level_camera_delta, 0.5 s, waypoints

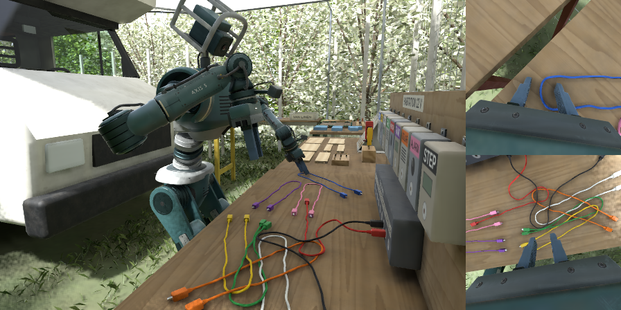R 53 138 760, 20 98 -7, -34 0 -94, 28. L 330 352 1465, 49 87 8, 18 -1 -98, 47. Base. Camera 368, 0 18 98, 100 2 0

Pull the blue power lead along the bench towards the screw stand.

R500500501 L500481504501500501504 B500500500
